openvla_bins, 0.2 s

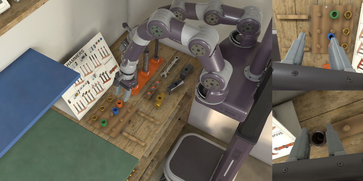R -73 -260 1857, -40 24 88, 67 -58 46, 33. L -69 24 1502, -19 75 64, -74 -54 41, 46. Base. Camera 1452, 1 -62 -79

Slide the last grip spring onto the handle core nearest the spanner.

128 128 128 128 128 128 0 128 128 128 128 128 128 126 128 128 128
